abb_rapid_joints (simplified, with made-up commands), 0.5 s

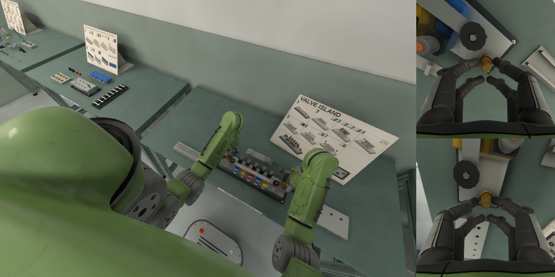R joints -4 3 21 89 119 149 111, 485 -168 64, 0 0 -100, 98 20 0, 21, tips 17 -19 147, 18 18 146, -18 10 144, -18 -8 144. L joints -5 3 25 83 122 146 72, 496 161 62, 0 0 -100, -58 82 0, 21, tips 20 19 147, 18 -18 146, -18 -9 144, -18 9 144. Torso joints 798. Base. Camera 94 37 784, 49 30 -82, 52 -86 0
T_ROB_R: MoveAbsJ [-4.2,3.0,21.2,89.2,118.7,149.3,111.4], v10, fine, tool0;
T_ROB_R: g_MoveTo 21.0;
T_ROB_R: Set_thumb [17.3,-19.0,147.1];
T_ROB_R: Set_index [18.4,18.0,146.4];
T_ROB_R: Set_middle [-18.4,10.0,144.0];
T_ROB_R: Set_ring [-18.4,-8.4,143.6];
T_ROB_L: MoveAbsJ [-4.9,3.0,25.2,83.4,121.9,145.8,71.7], v10, fine, tool0;
T_ROB_L: g_MoveTo 21.2;
T_ROB_L: Set_thumb [20.1,19.3,147.0];
T_ROB_L: Set_index [18.4,-17.9,146.0];
T_ROB_L: Set_middle [-18.4,-9.3,143.7];
T_ROB_L: Set_ring [-18.4,9.4,143.8];
Set_torso [798.4];
Set_base [0.0,0.0,0.0];

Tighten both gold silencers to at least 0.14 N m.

T_ROB_R: MoveAbsJ [-4.6,3.0,22.4,87.3,119.9,147.4,99.2], v20, fine, tool0;
T_ROB_R: g_MoveTo 21.5;
T_ROB_R: Set_thumb [17.5,-20.0,147.1];
T_ROB_R: Set_index [18.4,18.8,146.2];
T_ROB_R: Set_middle [-18.4,17.7,146.1];
T_ROB_R: Set_ring [-18.4,-17.5,145.7];
T_ROB_L: MoveAbsJ [-4.5,3.3,23.3,85.5,121.2,146.7,84.7], v20, fine, tool0;
T_ROB_L: g_MoveTo 22.4;
T_ROB_L: Set_thumb [19.2,19.7,147.0];
T_ROB_L: Set_index [18.4,-18.2,146.0];
T_ROB_L: Set_middle [-18.4,-18.4,146.1];
T_ROB_L: Set_ring [-18.4,18.4,146.2];
Set_base [0.2,0.3,0.0];
